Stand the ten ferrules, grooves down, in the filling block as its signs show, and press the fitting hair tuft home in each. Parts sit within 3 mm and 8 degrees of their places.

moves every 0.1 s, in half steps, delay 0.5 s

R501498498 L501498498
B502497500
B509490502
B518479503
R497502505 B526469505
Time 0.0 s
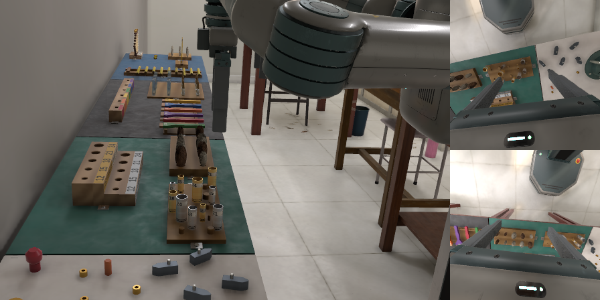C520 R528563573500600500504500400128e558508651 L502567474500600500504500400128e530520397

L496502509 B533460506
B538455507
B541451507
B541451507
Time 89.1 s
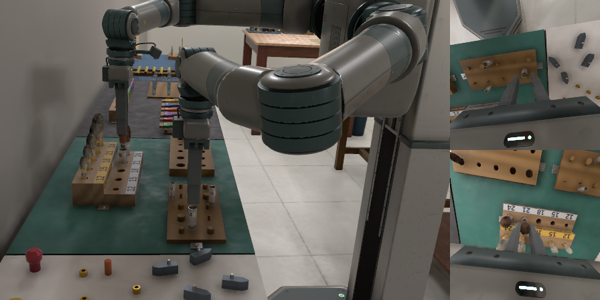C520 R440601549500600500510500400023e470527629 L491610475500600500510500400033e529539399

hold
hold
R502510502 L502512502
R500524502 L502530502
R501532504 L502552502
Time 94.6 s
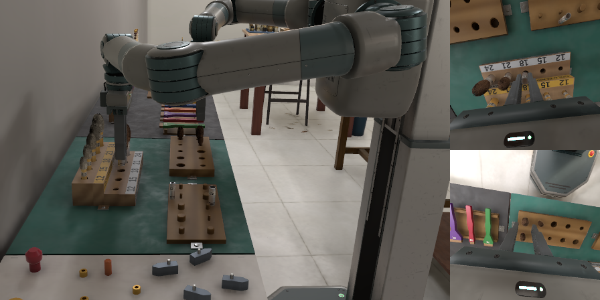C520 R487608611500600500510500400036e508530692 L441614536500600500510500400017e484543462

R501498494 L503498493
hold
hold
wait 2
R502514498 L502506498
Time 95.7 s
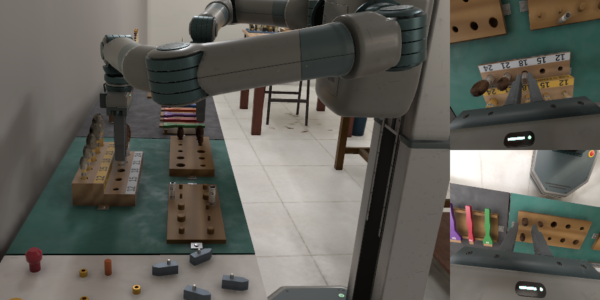C520 R487608610500600500510500400036e508531691 L442614536500600500510500400017e484543462

R502522498 L502520500
L502518500
hold
hold
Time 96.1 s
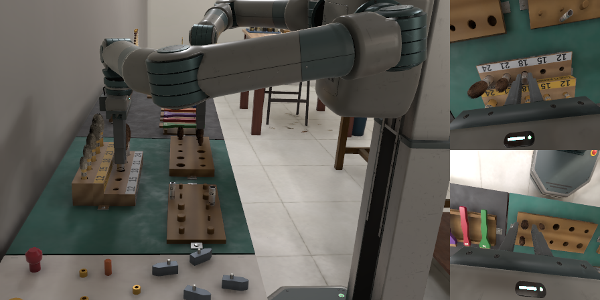C520 R487615610500600500510500400036e508534691 L441617536500600500510500400017e484545462

hold
hold
R502498498500500500464 L504498497500500500513
hold
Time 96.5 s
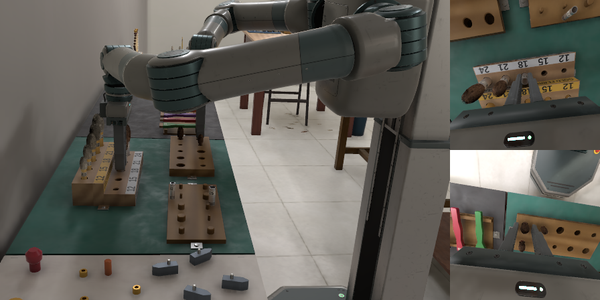C520 R487621610500600500510500400036e508538690 L441621536500600500510500400017e485547463

hold
hold
R504494499 L502494498
R504484499 L502486500
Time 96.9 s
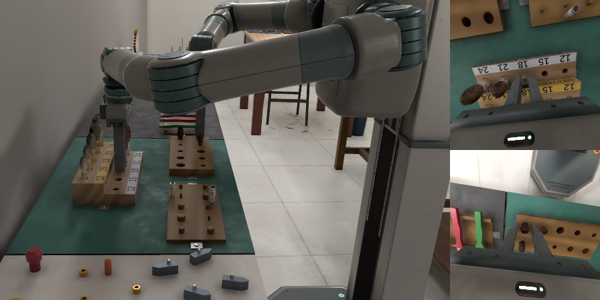C520 R487621610500600500510500400036e508538690 L441621536500600500510500400030e485547463

R502470500 L502472500
R502454498e498474502 L502454500
R493442485e484468489 L511446494
R480434461e462468470 L530444484
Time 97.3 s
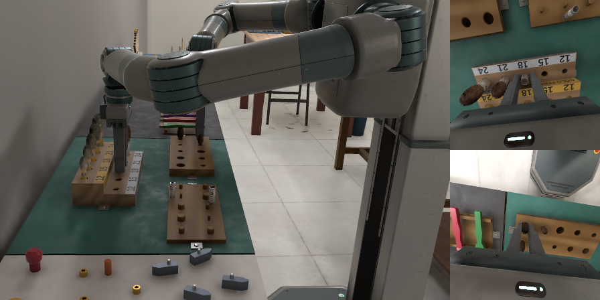C520 R487621610500600500510500400017e508538690 L442622535500600500510500400030e485547462

R463434434e434468441 L552454472
R447438410 L570464460
R438444396 L583474454
R435450390 L590480451
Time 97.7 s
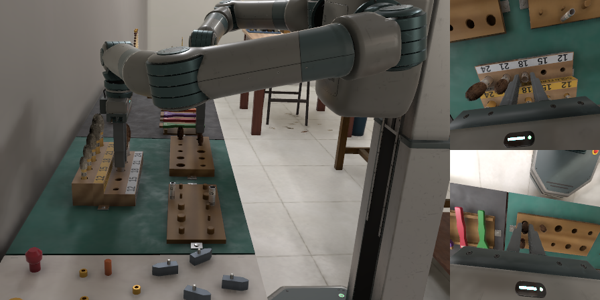C520 R487617610500600500510500400017e508536691 L441617536500600500510500400030e485545462

R434454386 L595484452
R434458388 L595488452
R434458386 L595490452
R434460386 L594492450
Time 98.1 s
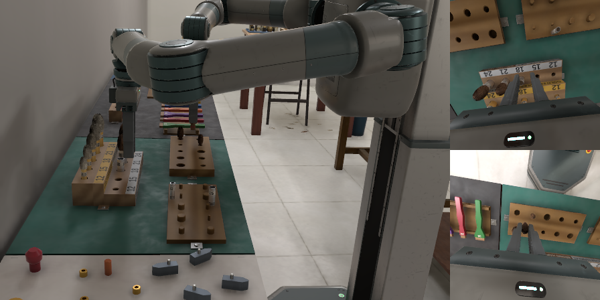C520 R481606600500600500510500400017e500530684 L449610531499600500510500401030e486541456

R434464384e443480382 L594494450
R432466385 L594496450
R432472385 L594496450
R432478385 L595498452
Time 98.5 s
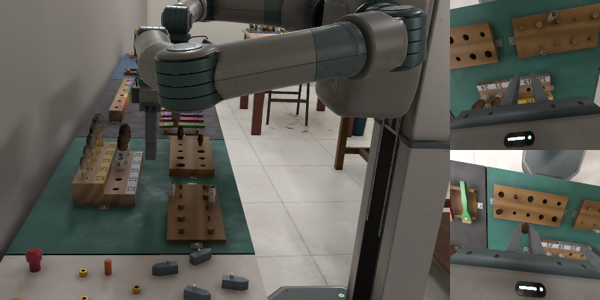C520 R468598580501600501510500400017e483526662 L466607523499600500510500400030e492541441

R430490385 L591500453
R432504387 L586504458
R439526400 L576508461
R453548423 L564514470
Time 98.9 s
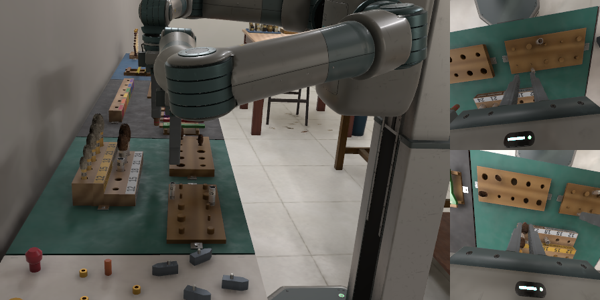C520 R457593561501600501510501400017e474523643 L481606514499600500510500400030e498541431

R468558451 L545518479
R485554476 L527520491
R495538493 L512516498
R500520502
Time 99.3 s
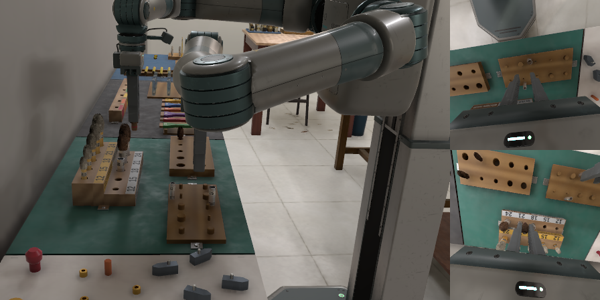C520 R447592544501600501510501400017e470523628 L493607508499600500510500400030e502541425

L502502502
hold
hold
hold
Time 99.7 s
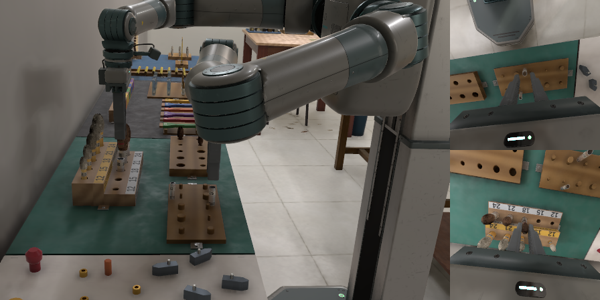C520 R441601535500600501510501400017e469527616 L500610504500600500510500401030e507544420

R500498502
hold
L501498504
hold
hold
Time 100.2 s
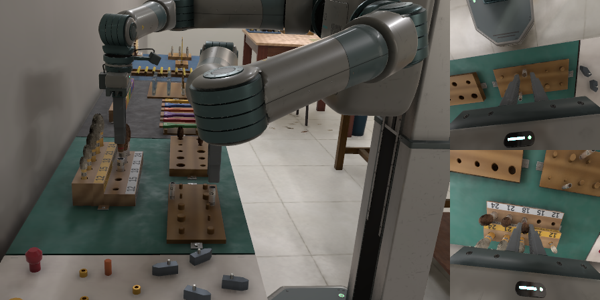C520 R441603535500600500510500400020e469529616 L501611504500600500510500400030e507545420

hold
hold
R502512502 L502514502
R500526502 L502532502
R500534502 L502550502
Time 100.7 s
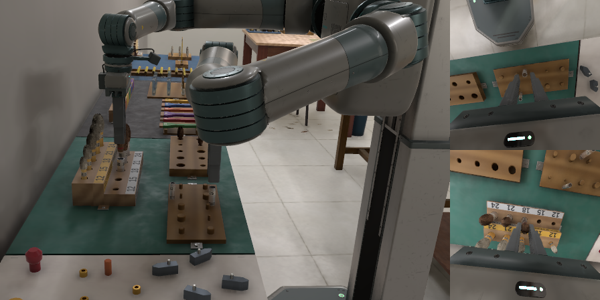C520 R441603536500600500510500400020e469529616 L500611504500600500510500400030e507545420

R500534502 L502558502
R502534502 L502550502
R502540502 L502538502
R502546502 L500520502
R502550502
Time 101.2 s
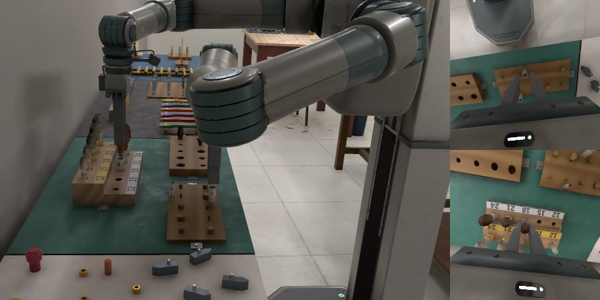C520 R441604536500600500510500400021e469530616 L501613504500600500510500400030e507546420

R502538502
R502534500
R502520500
R502508500
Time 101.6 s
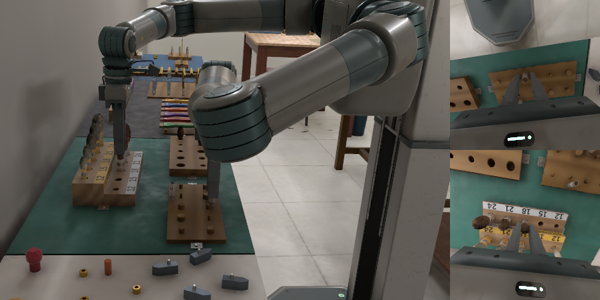C520 R441611536500600500510500400021e469534615 L501621504500600500510500400030e509552421

R502504502
hold
hold
hold
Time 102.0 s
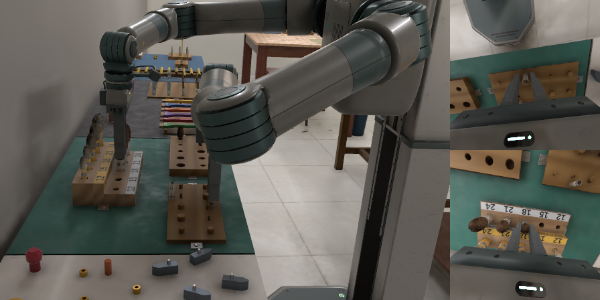C520 R441613536500600500510500400021e469535615 L501622505500600500510500400030e509552421

R502504500
hold
R502502500500500500511
R502500500
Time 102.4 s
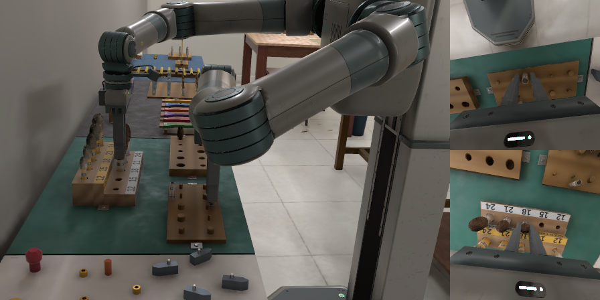C520 R441613536500600500510500400021e469535615 L500623504500600500510500400030e509553420

R502500500498500500513 L502500502500500500470
hold
hold
L502498502
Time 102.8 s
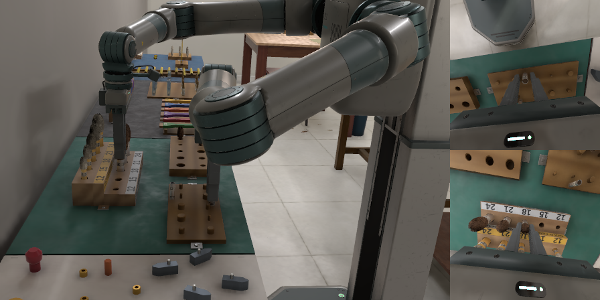C520 R441613536500600501510501400023e469535615 L500623504500600500510500400030e509552420

R502492502 L502494500
R502484502 L502486500
R502468502 L502470502
R502452502 L502454502
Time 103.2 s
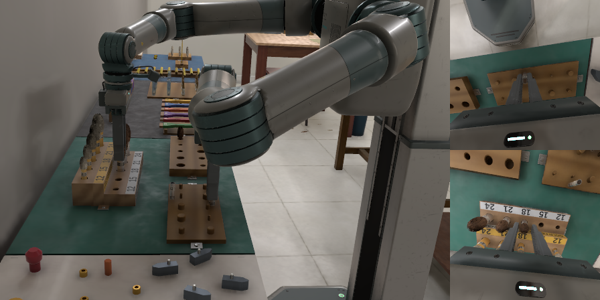C520 R441613535500600500510500400036e469535615 L500623504500600500510500400014e509552420

R504430509 L489444506
R511410524 L470444512
R521408549 L446452518
R535422581e509450582 L424462526e465466531
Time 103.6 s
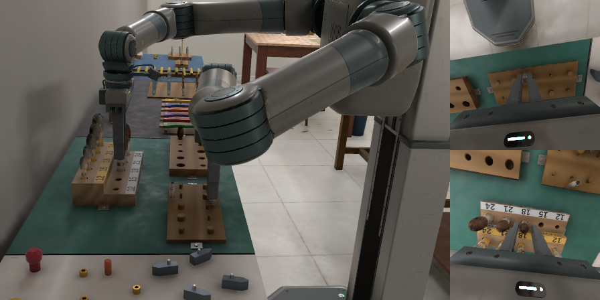C520 R441612535500600500510500400036e469535615 L501622504500600500510500400014e509552420

R546450607 L410472531
R554474624 L402478532
R557494630 L400484533
R559508631 L398488531
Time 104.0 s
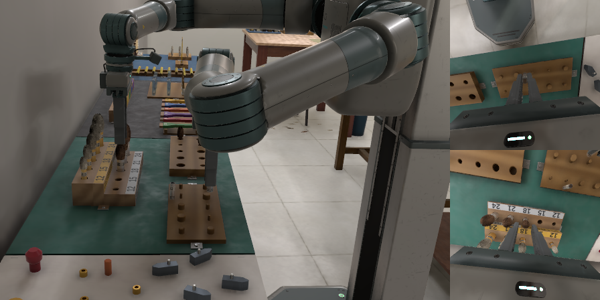C520 R442598538500600500510500400036e469527620 L497613505500600500510500400014e506546422

R559518629 L398492533
R559526629 L398494531
R558530627 L398496531
R556532628e566514614 L398498531
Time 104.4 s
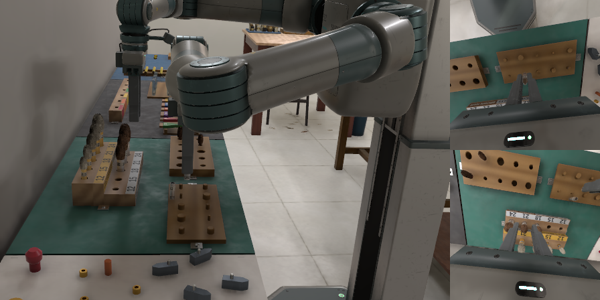C520 R450592556499600499510499400036e473522639 L481609510501600500510500400014e500542428

R556534626 L402502531
R556536624 L407510527
R554538614 L421518523
R547540601 L438526518
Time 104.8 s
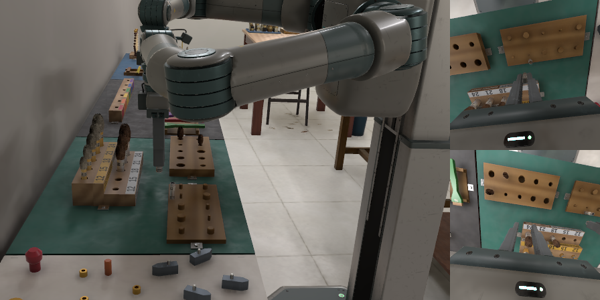C520 R459596577499600499510499400036e482525660 L464608516501600500510500400014e494541436

R537538577502500500500 L459530512
R523536549 L479528506
R513526524 L492522501
hold
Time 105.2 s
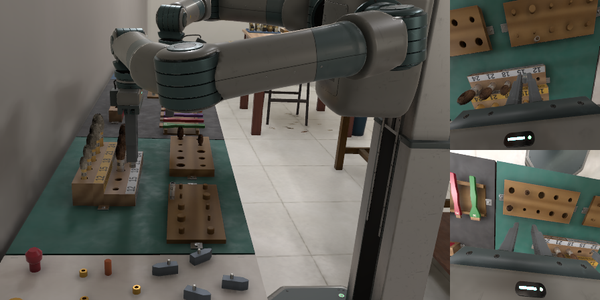C520 R467601596500600499510499400036e491527674 L450609520501600500510500400014e490540444

R504506501
hold
hold
hold
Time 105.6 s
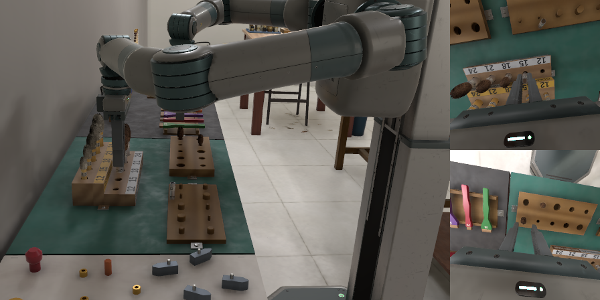C520 R472608608500600500510500400036e502530686 L443613522500600500510500400014e488542450

hold
hold
L501498496
L503498495
hold
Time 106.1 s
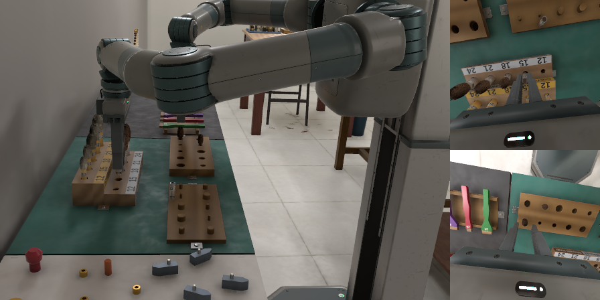C520 R472609609500600500510500400036e503531687 L443615522500600500510500400014e488543450

hold
L502498498
L502498498
hold
R502500498
R502512498 L502506498
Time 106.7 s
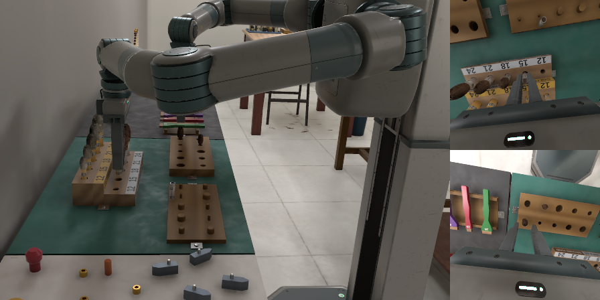C520 R472609609500600500510500400036e503531687 L443615522500600500510500400014e488543450

R502530500 L500514498
R502550500 L500520498
R502562500e494526491 L500520498
R502556498 L502520498
R502540498 L504520499
R504522497 L504520499
L502518500
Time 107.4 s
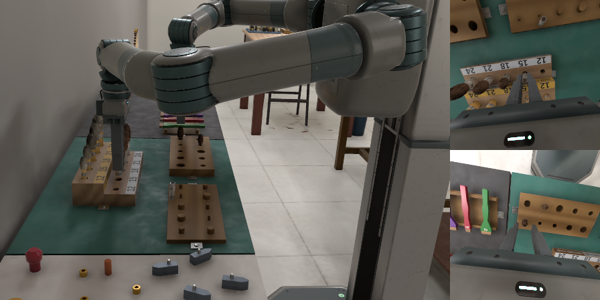C520 R472611609500600500510500400036e503532687 L443616522500600500510500400014e488544450

hold
hold
hold
hold
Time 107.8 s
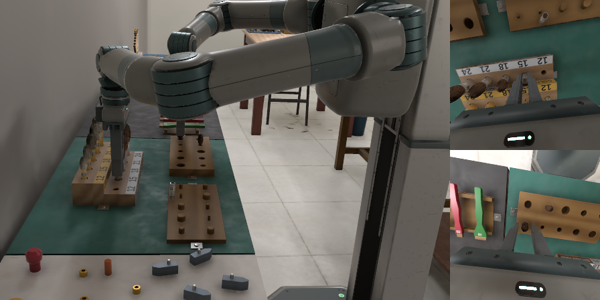C520 R472620609500600500510500400036e502536686 L443619522500600500510500400014e489546450

R502498500500500500464 L504498497500500500513
hold
hold
hold
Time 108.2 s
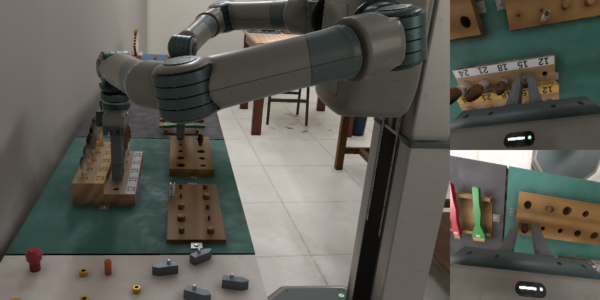C520 R472622609500600500510500400036e503537686 L443622522500600500510500400014e489547450

R502496498
R502488498 L502492500
R502478498 L502482500
R502462498 L502466500
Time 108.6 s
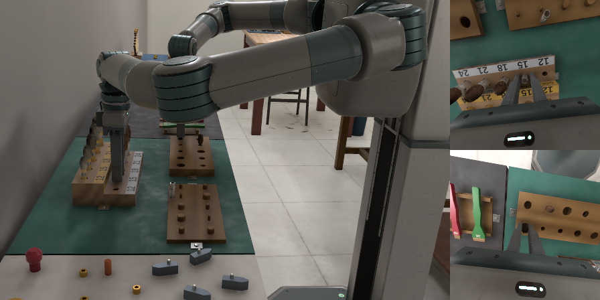C520 R472622609500600500510500400016e503537686 L443622522500600500510500400027e489547450

R501448494 L504454497
R492438469 L511448492
R483436440 L519450484
R471440408 L534456473
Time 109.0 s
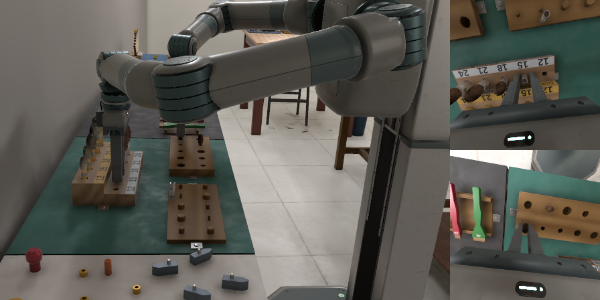C520 R472621609500600500510500400014e503536686 L443621522500600500510500400027e489547450

R463448389 L544464465
R461454377e415480392 L555468457
R460460371e417478383 L561472454
R459462369 L564476451e530488442
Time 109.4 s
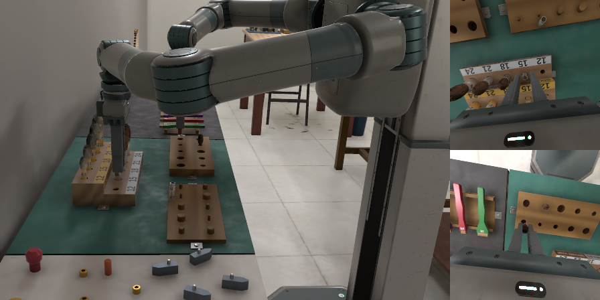C520 R471612605500600500510500400014e500532684 L444614521500600500510500400027e489543448

R459464369 L564480451
R457466370 L564482451
R460470371 L565486453
R458474372 L565486453
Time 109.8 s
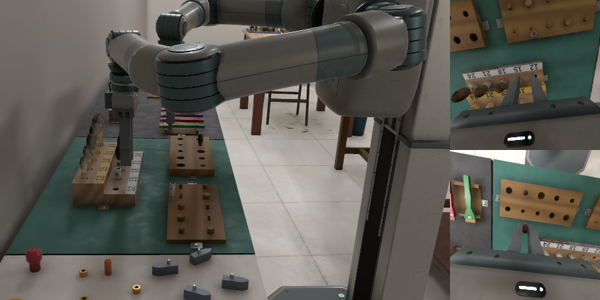C520 R465604586500600500510500400014e486529668 L452608515500600500510500400027e492540440

R457474370 L565486453
R459478369 L563490454
R459484369 L561492456
R460494371 L554498461
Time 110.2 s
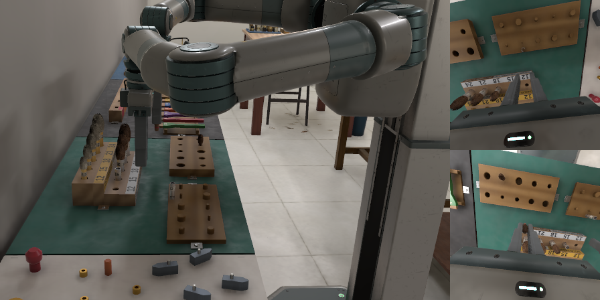C520 R457599565501600501510500400014e476525647 L462605507500600500510500400027e498538430

R458506376 L547502467
R464524393 L534510477
R472540418 L526514485
R483548450 L515516493
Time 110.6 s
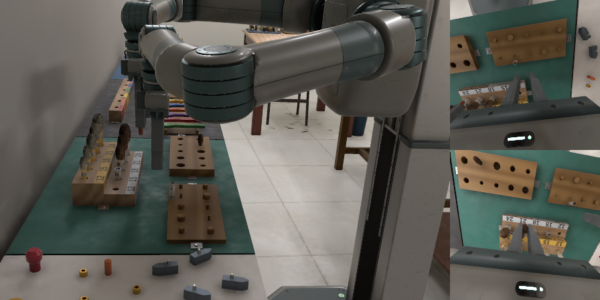C520 R451596546501600501510500400014e471524631 L471604500500600500510500400027e503538423

R492544477 L508514499
hold
R500512500
hold
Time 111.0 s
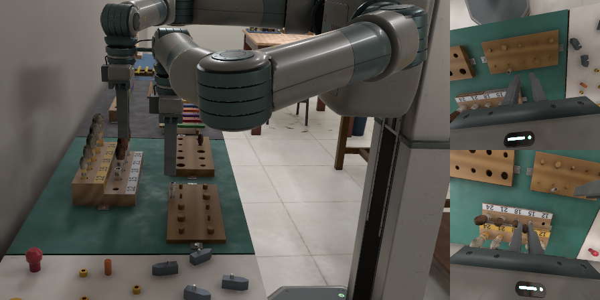C520 R444598525501600501510501400014e469526606 L478605494500600500510500400027e509539416

hold
hold
hold
hold
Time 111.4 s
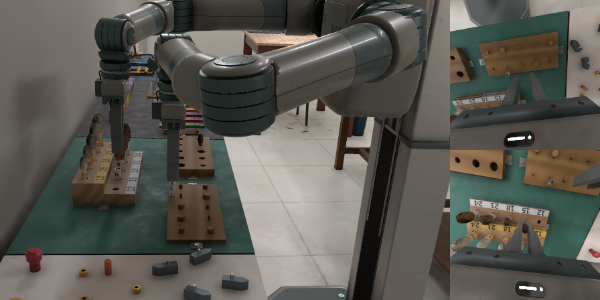C520 R443604522500600500510500400014e469530602 L479607494500600500510500400027e510540415

R503498504
R503498506 L501498504
R503498507 L501498506
hold
hold
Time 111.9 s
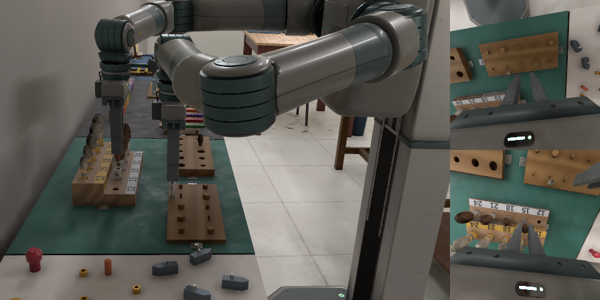C520 R443604522500600500510500400016e469530602 L479607494500600500510500400027e510540415

hold
hold
R500512500
R500524500
R502534500
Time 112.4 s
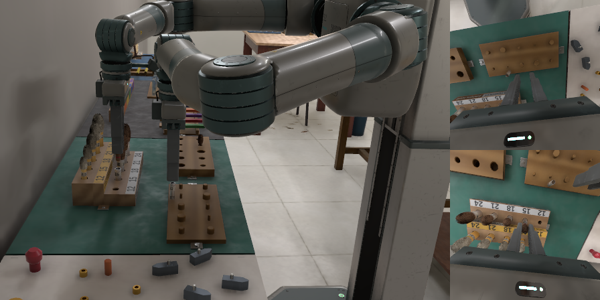C520 R443604522500600500510500400017e469530603 L479607495500600500510500400027e510540416

R502532502
R502536502
R500540502
R502546502
R502548502
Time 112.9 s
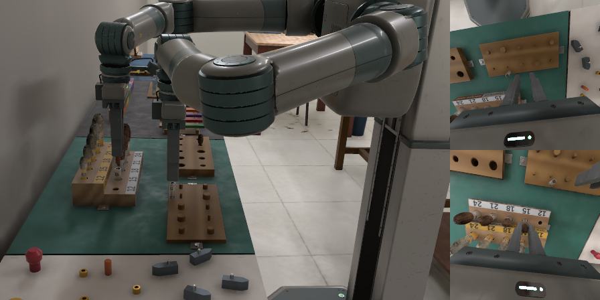C520 R443607522500600500510500400017e469532603 L479607495500600500510500400027e510540416

R502538502
R503534504
R501520504
R501506504
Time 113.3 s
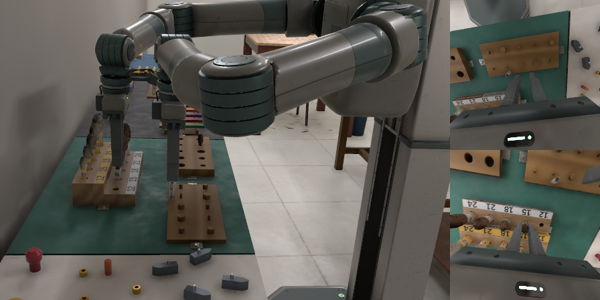C520 R443613522500600500510500400017e469535602 L479607495500600500510500400027e510540416

R501504504
R503504504
hold
hold
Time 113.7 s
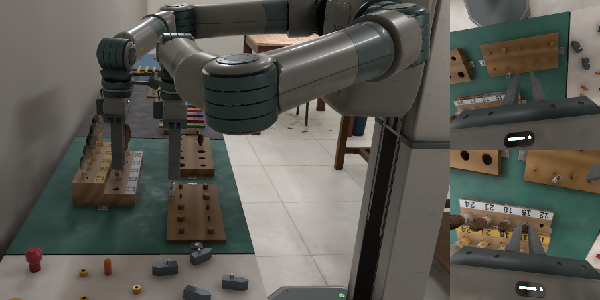C520 R443614522499600500510500400017e469536602 L479607495500600500510500400027e510540416

hold
hold
R503502504500500500512
R503500504500500500515
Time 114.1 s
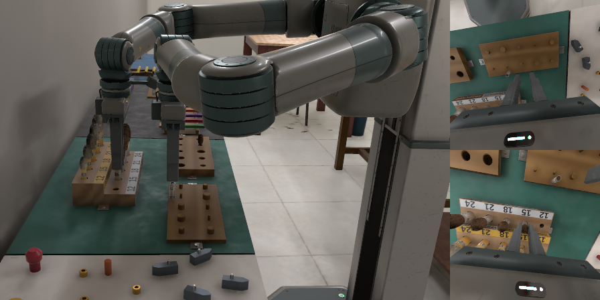C520 R443614522500600500510500400017e469536602 L479607494500600500510500400027e510540416

hold
R500492502
R502486502 L503498504
R502476502 L501498506
R502462502 L502498510
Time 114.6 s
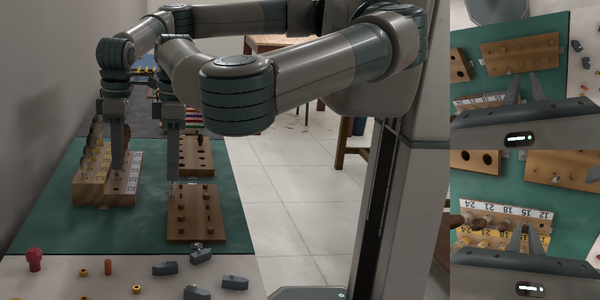C520 R443614522500600500510500400026e469536602 L479607494500600500510500400027e510540416

R503448506500500500497 L500498512
R514428522 L501498516
R527416544 L500498520
R547426575 L499498527
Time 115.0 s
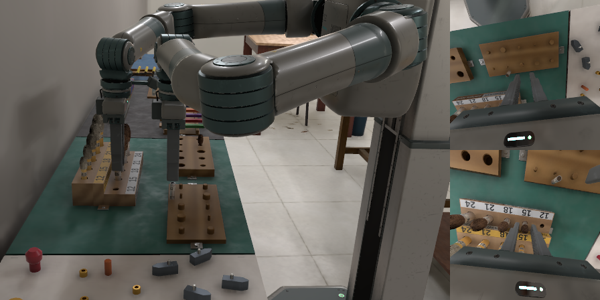C520 R443614522500600500510500400032e469535602 L479607495500600500510500400027e509540416

R562446602 L500498531
R573472621 L498498533
R579488628 L498498535
R581502629 L498498535
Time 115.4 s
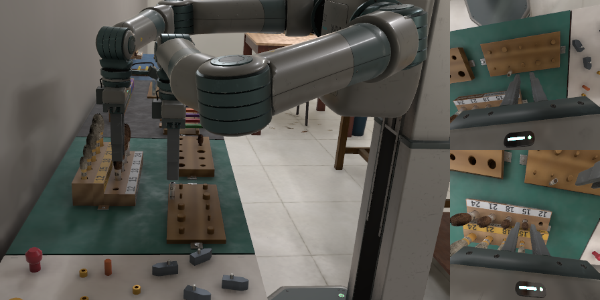C520 R443607523500600500510500400029e469531604 L478607496500600500510500401027e508540417

R581510629 L498500535
R581518629 L500502533
R581522629 L500506531
R581524627e552512625 L500510524
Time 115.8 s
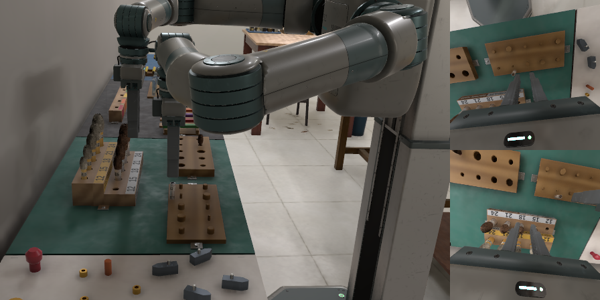C520 R451597537499600500510500400029e469525620 L478607500500600500510500400027e506540420

R581524627e560512623 L499512518
R580526625e567514622 L500514512
R580528623e573516617 L501514508
R572532613e575518606 L501512504e497506505
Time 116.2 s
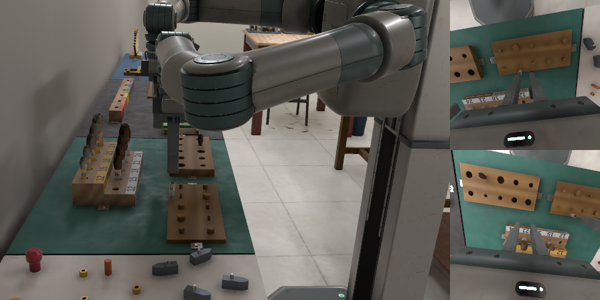C520 R466598560499600499510500400029e476527647 L477607506500600500510500401027e501541426

R563534596e570520593 L502510502
R543532567e553520563 L500504500
R528532542e533520535 L502506500
R514524518e513510514
